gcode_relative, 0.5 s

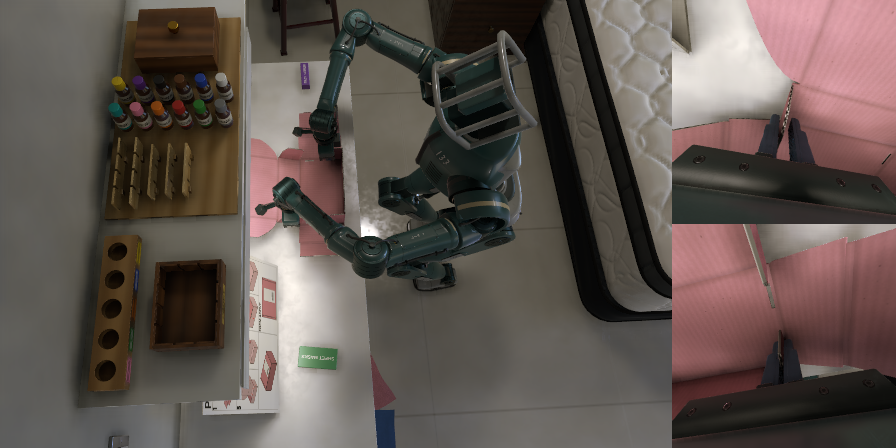R 416 -110 31, -9 0 -100, -1 -100 0, 2. L 536 109 45, -3 0 -100, -1 -100 0, 14. Base. Camera 459 689 1514, -3 -35 -93, -100 6 1

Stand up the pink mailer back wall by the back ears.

T1 G91 G1 X0.0 Y0.0 Z0.0 A0.0 B0.0 C0.0 S3.6
T2 G91 G1 X-9.8 Y0.4 Z0.9 A0.0 B22.4 C-0.4 S14.5
